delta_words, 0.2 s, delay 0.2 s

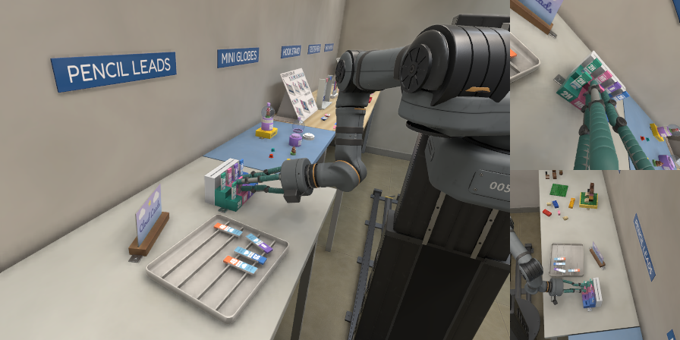R -11 404 771, -86 34 39, -31 -94 14, 23. Base. Camera 1293, 2 43 90, 100 -5 0

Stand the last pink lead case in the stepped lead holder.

R open 15 B500500500
